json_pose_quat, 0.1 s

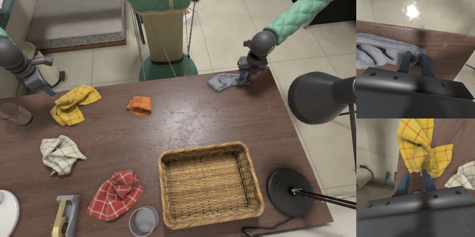R 548 -484 111, 0 0 -100, 85 52 0, 34. L 499 374 17, 0 0 -100, 7 100 0, 26. Base. Camera 997 16 740, -40 2 -92, 9 100 -1
{"right": {"position": [0.548, -0.484, 0.111], "rotation": [0.002, -0.488, -0.873, -0.001], "gripper": 0.034}, "left": {"position": [0.499, 0.374, 0.017], "rotation": [0.002, 0.033, 0.999, 0.001], "gripper": 0.026}, "base": [0.000, 0.000, 0.000]}

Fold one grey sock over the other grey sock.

{"left": {"position": [0.498, 0.371, 0.016], "rotation": [0.001, 0.037, 0.999, 0.002], "gripper": 0.016}}
